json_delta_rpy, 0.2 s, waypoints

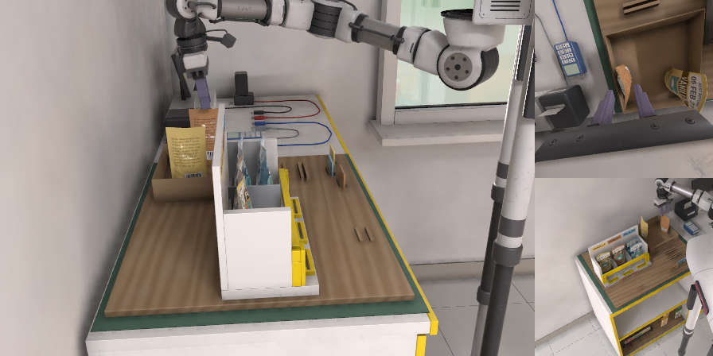R 811 146 182, -10 -9 -99, -40 91 -4, 34. Base. Camera 231 1289 527, 32 -86 -40, -94 -34 -3

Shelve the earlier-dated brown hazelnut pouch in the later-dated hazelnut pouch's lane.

{"arm": {"position": {"x": 0.9, "y": -1.4, "z": -50.4}, "rotation": {"roll": 0.1, "pitch": 0.8, "yaw": 0.0}, "grip": 0.28}, "base": {"forward": -0.7, "left": 0.3, "turn_left": 0.0}}
